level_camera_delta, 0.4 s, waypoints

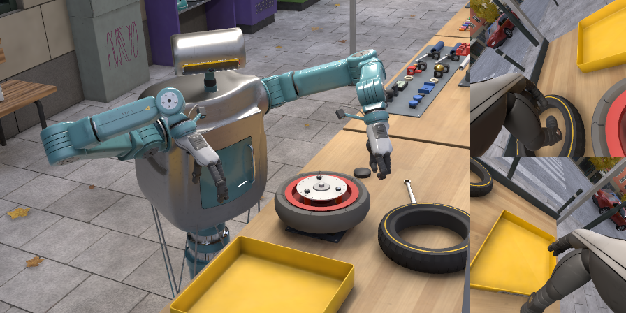R -120 754 1384, 0 100 0, 61 0 -79, 96, tips 15 -12 123, 21 106 124, 4 106 125. L 312 827 1517, 0 100 0, -15 0 99, 10, tips 17 -29 107, 18 -65 107, 6 -43 74. Base. Camera 1020, -3 44 90, 100 8 0

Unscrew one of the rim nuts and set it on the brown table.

R500500500500500500500t500500500i500500500 L478506516500575500499t500500500i500500500m500500500 B500500500
